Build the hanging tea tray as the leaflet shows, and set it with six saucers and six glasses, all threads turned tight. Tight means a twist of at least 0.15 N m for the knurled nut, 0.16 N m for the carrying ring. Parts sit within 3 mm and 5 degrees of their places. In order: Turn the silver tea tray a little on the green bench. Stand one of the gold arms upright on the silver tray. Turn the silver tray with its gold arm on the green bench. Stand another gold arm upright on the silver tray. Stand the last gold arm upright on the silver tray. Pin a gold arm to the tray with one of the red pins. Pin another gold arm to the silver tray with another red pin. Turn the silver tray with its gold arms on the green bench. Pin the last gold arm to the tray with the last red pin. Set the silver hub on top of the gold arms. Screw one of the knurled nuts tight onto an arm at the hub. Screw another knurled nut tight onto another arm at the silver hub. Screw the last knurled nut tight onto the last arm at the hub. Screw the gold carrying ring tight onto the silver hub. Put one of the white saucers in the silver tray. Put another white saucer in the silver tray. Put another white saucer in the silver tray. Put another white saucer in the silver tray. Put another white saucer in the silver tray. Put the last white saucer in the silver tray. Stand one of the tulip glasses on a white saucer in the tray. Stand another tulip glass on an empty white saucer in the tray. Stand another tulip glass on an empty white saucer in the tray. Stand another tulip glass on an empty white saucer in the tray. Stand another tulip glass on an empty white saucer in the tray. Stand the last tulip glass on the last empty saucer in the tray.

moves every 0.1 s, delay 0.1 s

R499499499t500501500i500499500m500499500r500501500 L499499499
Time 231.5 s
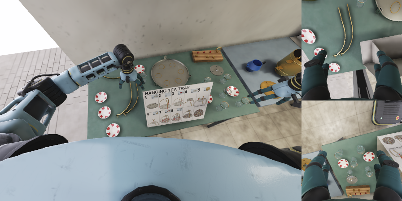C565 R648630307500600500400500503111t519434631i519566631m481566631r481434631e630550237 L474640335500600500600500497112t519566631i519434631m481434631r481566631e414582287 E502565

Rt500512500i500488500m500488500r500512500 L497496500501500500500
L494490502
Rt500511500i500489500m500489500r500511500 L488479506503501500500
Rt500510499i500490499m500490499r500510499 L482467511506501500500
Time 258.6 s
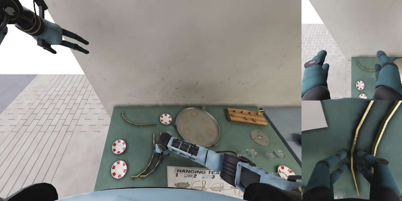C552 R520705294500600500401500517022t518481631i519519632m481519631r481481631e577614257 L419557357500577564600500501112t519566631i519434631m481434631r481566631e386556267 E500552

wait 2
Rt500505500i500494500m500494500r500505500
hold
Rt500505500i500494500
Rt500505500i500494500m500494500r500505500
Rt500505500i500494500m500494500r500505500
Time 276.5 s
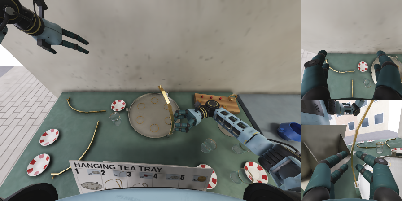C552 R532624306409500459460519590017t518483632i519517631m481517631r481483631e604598259 L419557357499577564600500501112t519566631i519434631m481434631r481566631e386556266 E500552

R522486510
R522475510
R521464511
R519452513e513481506
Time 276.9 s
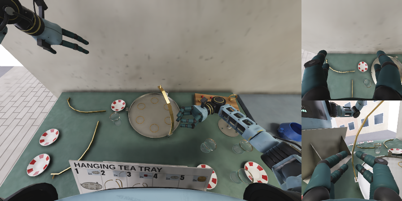C552 R539619309409500459460519590017t518483632i519517631m481517631r481483631e606596260 L419557357499577564600500501112t519566631i519434631m481434631r481566631e386556266 E500552

R519441515
R519433518
R520427520
R520424521
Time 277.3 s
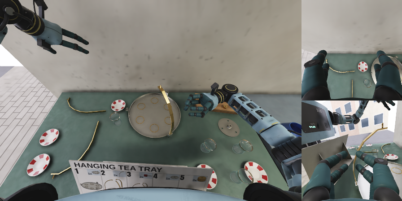C552 R545600315409501459460519590017t518483632i519517631m481517631r481483631e610590262 L419557357499577564600500501112t519566631i519434631m481434631r481566631e385556266 E500552

R519424520
R518429519e501476519
R516437516
R512451513
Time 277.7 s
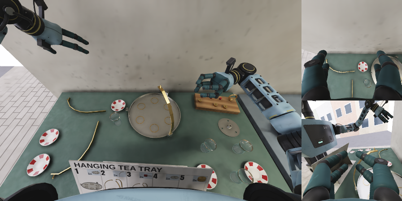C552 R551577322409501459460519590017t518483632i519517631m481517631r481483631e612582267 L419557357499577564600500501112t519566631i519434631m481434631r481566631e385556266 E500552

R509465508
R505479504
hold
hold
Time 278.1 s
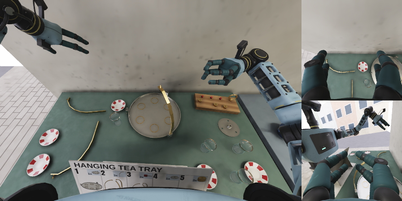C552 R554566325409501459460519590017t518483632i519517631m481517631r481483631e611577271 L419557357499577564600500501112t519566631i519434631m481434631r481566631e385556266 E500552

hold
hold
B499501500
B493507500
B482517499
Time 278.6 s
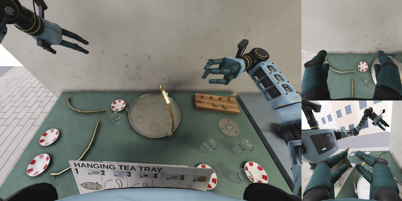C552 R554565325409500459460519590017t518483632i519517631m481517631r481483631e611577272 L419557357499577564600500501112t519566631i519434631m481434631r481566631e385556266 E500552

B472527499
B467532499
B468531499
B476523499
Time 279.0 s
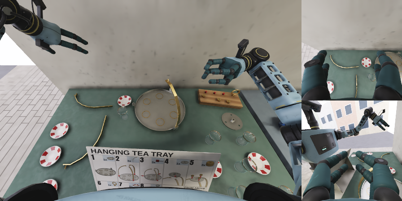C552 R554565324409501459460519590017t518483632i519517631m481517631r481483631e614577274 L419557356499577564600500501112t519566631i519434631m481434631r481566631e387556268 E500552

B488511499
hold
hold
hold
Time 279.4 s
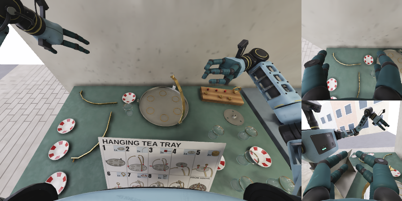C552 R555565325409500459460519590017t518483632i519517631m481517631r481483631e611577272 L420557357499577564600500501112t519566631i519434631m481434631r481566631e386556267 E500552

hold
hold
hold
hold
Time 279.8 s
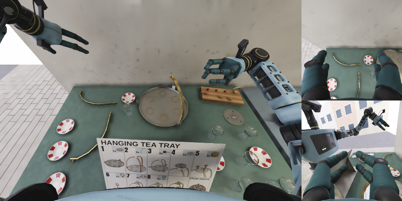C552 R555565325409501459460519590017t518483632i519517631m481517631r481483631e612577272 L419557357500577564600500501112t519566631i519434631m481434631r481566631e386556267 E500552

hold
hold
hold
R499499498
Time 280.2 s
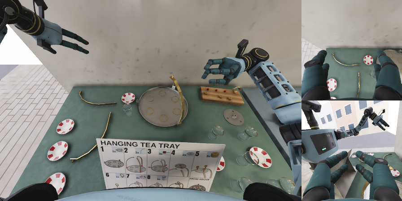C552 R554565325409500459460519590017t518483632i519517631m481517631r481483631e611577272 L419557357499577564600500501112t519566631i519434631m481434631r481566631e385556266 E500552

hold
Rt500496499i500504500m500504500r500496500
R494500499500501499500
R486499498500501497500
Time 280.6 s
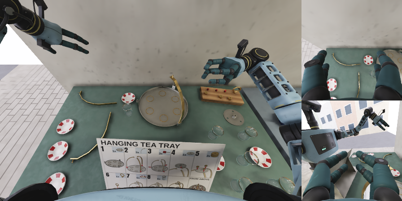C552 R554565325409500459460519590020t518481631i519518631m481519631r481482631e611577272 L419557357499577564600500501112t519566631i519434631m481434631r481566631e385556266 E500552

R471494498499504493500
R458488498499506487500
R444480497498511479500
R436474496497514472500
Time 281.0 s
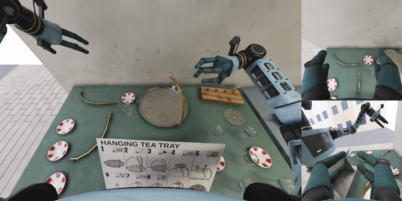C552 R545563325408509463465523591025t518479631i519521631m481521631r481479631e611577272 L419557357499577564600500501112t519566631i519434631m481434631r481566631e385556266 E500552

R433475496497518465500
R435480496497521461500
R440495497497523458500e485456528
R445512499497524457500e478456530
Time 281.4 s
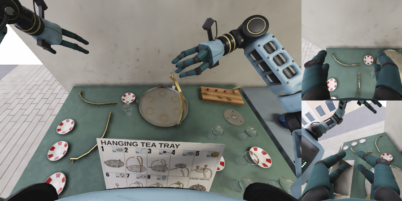C552 R523558324413544478494535593025t518479631i519521631m481521631r481479631e610568277 L419557357499577564600500501112t519566631i519434631m481434631r481566631e385556266 E500552

R451532501497523458500
R457549502497522460500
R463563503498520463500
R469571503498518466500
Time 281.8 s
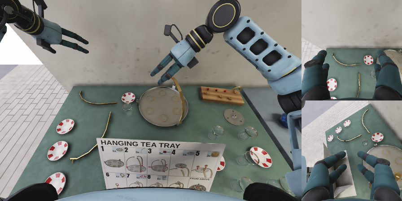C552 R509566325434575492528534590025t518479631i519521631m481521631r481479631e602556287 L419557357499577564600500501112t519566631i519434631m481434631r481566631e386556267 E500552

R474577504499516470500
R477580504499514473500
R481582504499513475500e454511517
R483583504499511477500e453514514
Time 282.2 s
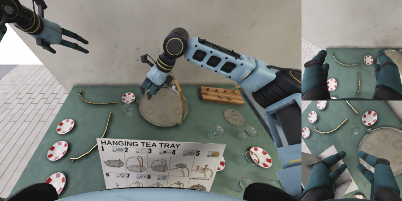C552 R500591326464593499553522582025t518479631i519521631m481521631r481479631e588555295 L419557357499577564600500501112t519566631i519434631m481434631r481566631e386556266 E500552

R485582504500510479500e454517510
R487582503500509481500e452522507
R490578503500508484500
R493572502500507488500
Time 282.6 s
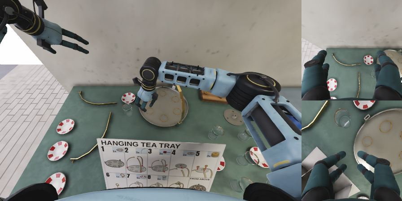C552 R495621328490599499567507574025t518479631i519521631m481521631r481479631e573560298 L419557357499577564600500501112t519566631i519434631m481434631r481566631e386556266 E500552

R495560502501505492500
R498548500501503495500
R500534500
R500523499
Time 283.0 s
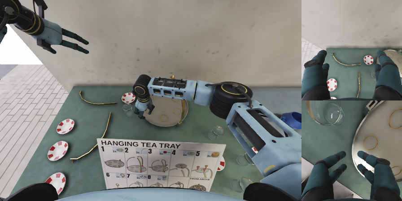C552 R493640329499600499571501570025t518479631i519521631m481521631r481479631e562569298 L419557357499577564600500501112t519566631i519434631m481434631r481566631e386556266 E500552

R501513499
hold
hold
hold
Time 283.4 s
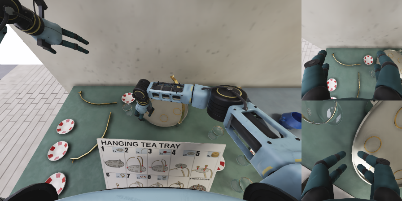C552 R493645329500600500572500570025t518479631i519521631m481521631r481479631e561572297 L419557357500577564600500501112t519566631i519434631m481434631r481566631e386556266 E500552

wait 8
R502499499
hold
hold
hold
R501502499
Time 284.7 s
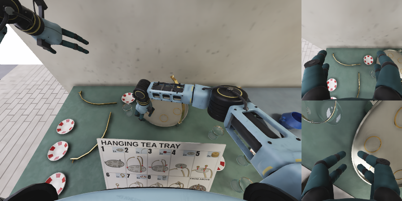C552 R493645329500600500572500570025t518479631i519521631m481521631r481479631e561572297 L419557357500577564600500501112t519566631i519434631m481434631r481566631e386556266 E500552

R501505499
R501509499
R502513500
R502516500
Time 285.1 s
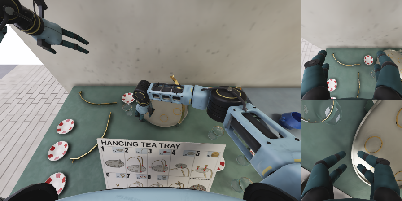C552 R493647329500600500572500570025t518479631i519521631m481521631r481479631e561572297 L419557357500577564600500501112t519566631i519434631m481434631r481566631e386556266 E500552

R502517500
R502516499e493505499
R502514499
R501510499
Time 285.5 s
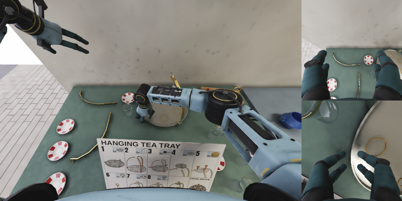C552 R494652329500600500572500570025t518479631i519521631m481521631r481479631e559575296 L419557357500577564600500501112t519566631i519434631m481434631r481566631e386556266 E500552

R501507499
hold
R501501499
hold
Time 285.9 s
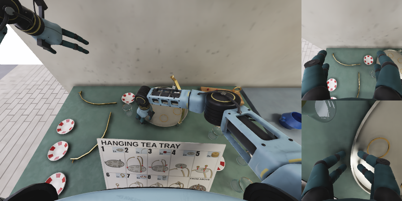C552 R494655329500600500572500570025t518479631i519521631m481521631r481479631e559576296 L419557357500577564600500501112t519566631i519434631m481434631r481566631e386556266 E500552

hold
Rt500504500i500495500m500496500r500506500
hold
Rt500504500i500495500m500496500
Rt500504500i500495500m500496500r500506499
Rt500504500i500495500m500496500r500506499
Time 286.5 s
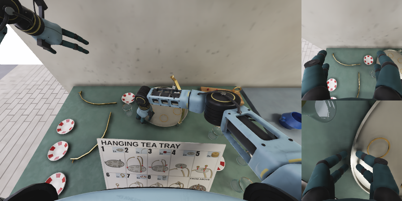C552 R494655329500600500572500570017t518483631i519516631m481518631r481485631e559576296 L419557357500577564600500501112t519566631i519434631m481434631r481566631e386556266 E500552

Rt500504500i500495500m500496500r500505500
Rt500504500i500495500m500496500r500505500
Rt500504500i500495500m500496500r500504500
Rt500504500i500495500m500496500r500505500
